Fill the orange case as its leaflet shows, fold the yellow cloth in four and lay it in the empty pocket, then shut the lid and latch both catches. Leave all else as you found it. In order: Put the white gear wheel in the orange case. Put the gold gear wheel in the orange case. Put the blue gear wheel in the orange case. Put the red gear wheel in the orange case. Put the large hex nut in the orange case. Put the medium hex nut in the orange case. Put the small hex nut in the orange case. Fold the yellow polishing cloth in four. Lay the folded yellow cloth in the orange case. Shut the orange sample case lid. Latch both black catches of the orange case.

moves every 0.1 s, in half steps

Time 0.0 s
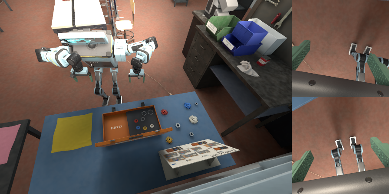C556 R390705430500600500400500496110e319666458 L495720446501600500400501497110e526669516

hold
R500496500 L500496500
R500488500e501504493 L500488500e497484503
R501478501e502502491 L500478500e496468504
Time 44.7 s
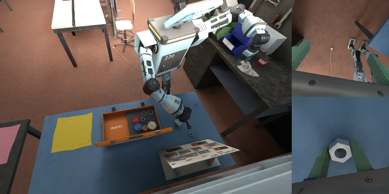C556 R584754358500600500422500437041e521673392 L706667454501600500412500453110e690605530

R465434517500502500500
R440442535500506500500
R428448542500508500500
R424452544501508501500
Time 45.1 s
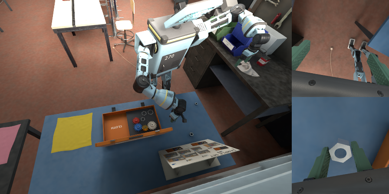C556 R571741365500600499420500441041e504664390 L705667454501600500412500453110e690605530

R422458543501512501500
R420462543503518500500
R419472540503524500500
R421484536500530500500e420482524
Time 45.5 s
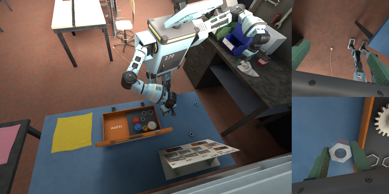C556 R554734374500600500412500453041e484659393 L706667454501600500412500453110e690605530

R419498534500532500500
R418510536501530501500
R418526539501526501500
R422534537500518500500
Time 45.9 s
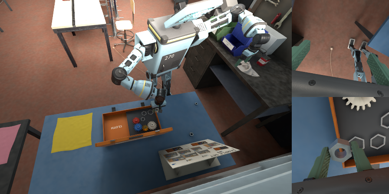C556 R536737382500600500404500473041e467658401 L706667454501600500412500453110e690605530

R435534532500512500500
R451528526
R474516514501502501500
hold
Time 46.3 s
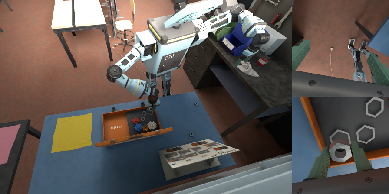C556 R527742387500600500403500477041e458659407 L705667454501600500412500453110e690605530

R500500500
hold
R500502500
R500516500
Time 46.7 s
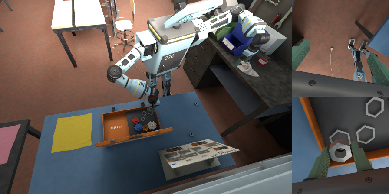C556 R527743387500600500403500477041e458659407 L706667454501600500412501453110e690605530

R500530500500502500500
R499534499
R500530497
R500526500
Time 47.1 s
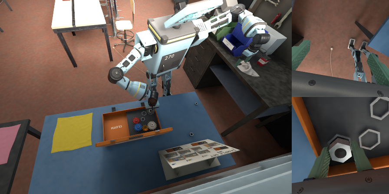C556 R527750387500600500402500478041e460662406 L706667454501600500412501453110e690605530

R500520500
R499512501
hold
hold
hold
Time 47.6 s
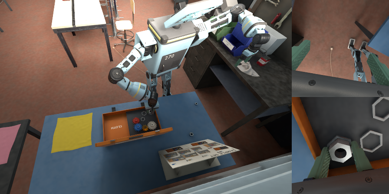C556 R527752387500600500402500478041e460663406 L706668454501600500412500453110e690605530

R500504500500500500510
R500502500500500500504
R500500500
hold
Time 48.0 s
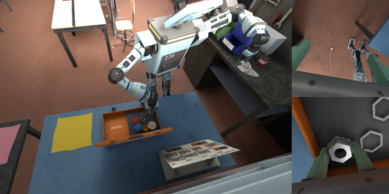C556 R527752387500600500402500478045e460663406 L706667454501600500412501453110e690605530

hold
R500470500
R508442497e493474502
R538446483496500499500
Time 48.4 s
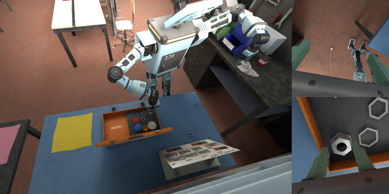C556 R529744386500600499402500478045e459660406 L705667454501600500412501453110e690604530

R567466469493498499500
R585486458491496498500
R592492451488496495505
R590494450486494495500
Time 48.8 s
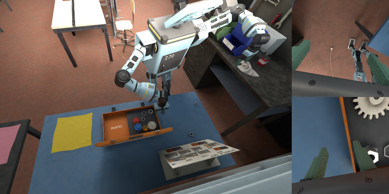C556 R547741376503600492403501475050e472661398 L706668454501600500412501453110e690604530

R589492448483494495506
R587492447483494495500e572500472
R587490444481492494505e574498476
R587490444481492494500
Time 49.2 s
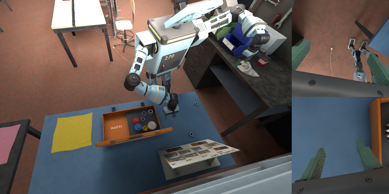C556 R567739364507598479405501470060e489661392 L706667454501600500412501453110e690605530

R587488441481494494504
R586494443481494494500
R588496443481492494504
R587502444484492494500
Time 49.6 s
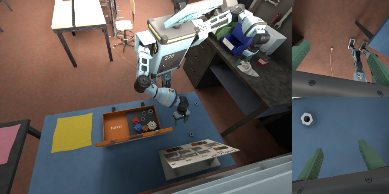C556 R586738351513594467406501465068e505663390 L706667454501600500412501453110e690605530

R586508446484494494500
R584518447486494495500
R580526452487496496500
R568528459490496496500
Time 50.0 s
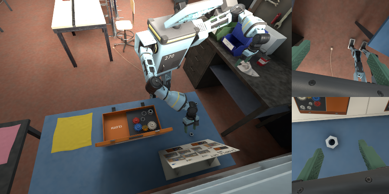C556 R604742340517590459408500462068e525668392 L706667454501600500412501453110e690605530

R550526470491498498500
R526518483
R507508495
hold
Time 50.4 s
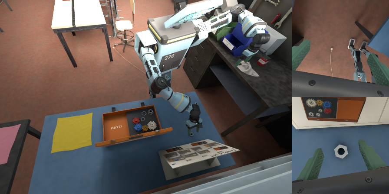C556 R609745337518588457408500461068e534671395 L706667454501600500412501453110e690605530

hold
hold
hold
R504528501500498500490
R509554505500498500489
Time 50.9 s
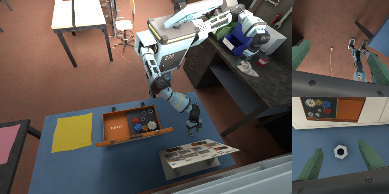C556 R610747337518588456408500461064e535673395 L706667454501600500412501453110e690605530

R507560507
R504544501
R500526500
hold
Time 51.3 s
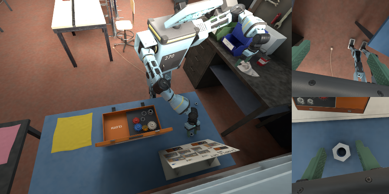C556 R611757338518588457408500461057e540679399 L706667454501600500412501453110e690605530

hold
R500500500500498500462
hold
hold
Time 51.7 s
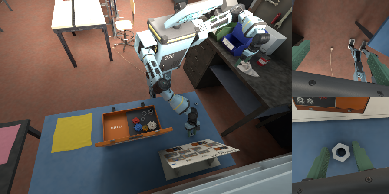C556 R611757338519588457408500460037e539679399 L706667454501600500412500453110e690605530

hold
hold
hold
R494470503
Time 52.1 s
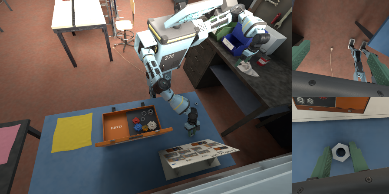C556 R610756338519588457408500460034e539679399 L706667454501600500412500453110e690605530

R485442508500502500500
R462436517
R438450532
R422456537501502499500
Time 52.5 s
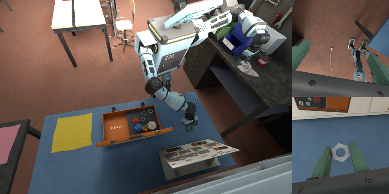C556 R600744343519588456408500461034e524670392 L706667454501600500412500453110e690605530

R417456540
R415460542501504501500
R411468543501506501500
R410474542
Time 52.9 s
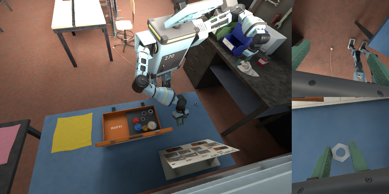C556 R581736353517588456407500463034e502663390 L706667454501600500412500453110e690605530

R407478542500506500500
R407482542500508500500
R407486542501506501500
R404492542501506501500e413484529
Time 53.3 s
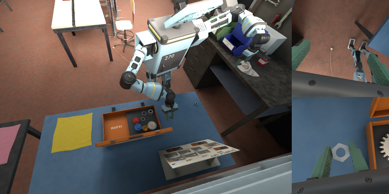C556 R561732362515588455405500468034e482660394 L706667454501600500412500453110e690605530

R404496542500508500500
R404500542500508500500
R405506540500508500500
R405514540500506500500
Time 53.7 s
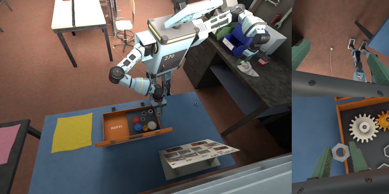C556 R540733371513588454404500473034e462658404 L706667454501600500412500453110e690605530

R405520540501506501500
R408526540501506501500
R412532539500504500500
R425532531
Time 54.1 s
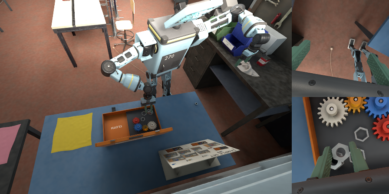C556 R520739380511588454403500477034e447658418 L706667454501600500412500453110e690605530

R439530525500502500500
R464518516
hold
hold
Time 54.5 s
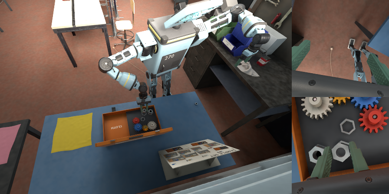C556 R514742383511588454403500477034e441657425 L706667454501600500412500453110e690605530

hold
hold
R500516497
R500532497
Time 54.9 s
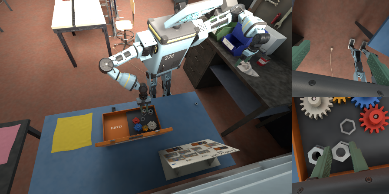C556 R514745382511588454403500477034e442657424 L705667454501600500412501453110e690605530

R500534497
R500528497
R499524499
R500520500
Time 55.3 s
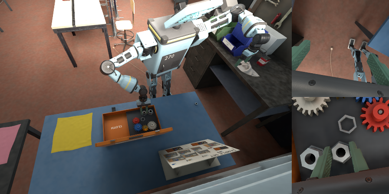C556 R513750382511588454403500477034e444660421 L705667454501600500412501453110e690605530

R500512500
hold
hold
R500504500500500500510
R500502500500500500504
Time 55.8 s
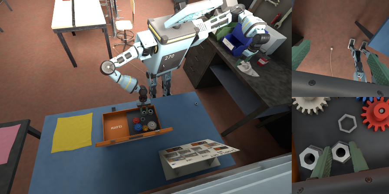C556 R513751382511588454403500477036e444660421 L706668454501600500412500453110e690605530

hold
hold
hold
hold
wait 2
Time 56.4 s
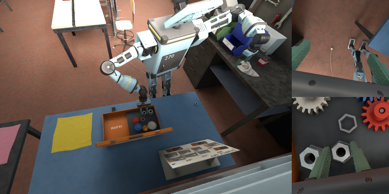C556 R514751382511588454403500477038e444660421 L706667454501600500412501453110e690605530

R501468499
R510438501501500501500
R547444511501498501500
R584470521501494501500e547506443
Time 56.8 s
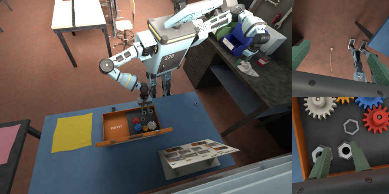C556 R518742383511588455403500476038e444658421 L705667454501600500412501453110e690605530

R604486523503492503500
R607494523503492503503
R607498528504490501500
R607494528504488501503
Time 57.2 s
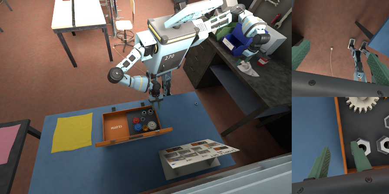C556 R541740388513590458405499470041e462662404 L706668454501600500412501453110e690605530

R607492528506486503500
R607492528507484504504e608506450
R607490528506482503500e609500459
R607488528506480503504
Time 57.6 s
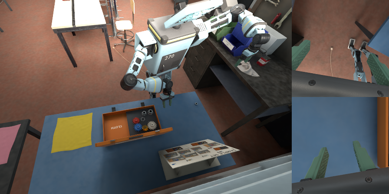C556 R565738395515592463409498459048e486664393 L706667454501600500412501453110e690605530

R606488530507480504500
R606488530507480504505
R606492530507480504500
R606496530507482504503
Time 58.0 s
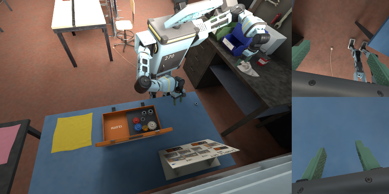C556 R588735401517594471416498445057e509665390 L706667454501600500412501453110e690605530

R607500528506482503500
R607506528506484503500
R604514528506486503500
R603518527504486501503
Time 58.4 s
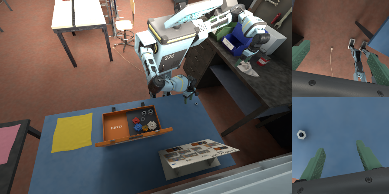C556 R612737407517596477424499435060e532667393 L706667454501600500412501453110e690605530

R601524526503488500500
R597530525503492500500
R584532521503494500500
R566528514501494501500
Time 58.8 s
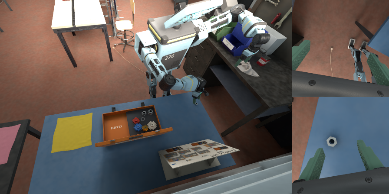C556 R634743413518597481429500430063e551671402 L706667454501600500412501453110e690605530

R536516509
R510506501
hold
hold
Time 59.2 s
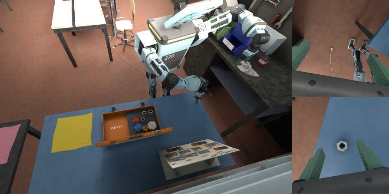C556 R638745414518597482430500429063e556673405 L705667454501600500412501453110e690605530

hold
hold
R499528501500500500488
R499554501500500500487
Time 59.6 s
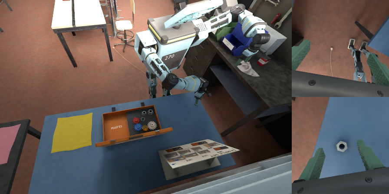C556 R638747414518597482430500429058e556674406 L706667454501600500412500453110e690605530

R499558501
R500544500
R500526500
R500508500
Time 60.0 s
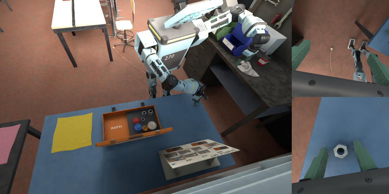C556 R638757414518597482430500429050e557679408 L706667454501600500412501453110e690605530

hold
R499500501500500500463
hold
hold
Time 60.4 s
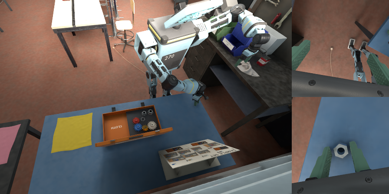C556 R638757414518597482430500429029e556679408 L706667454501600500412500453110e690605530

hold
hold
hold
R494470497
R484440494
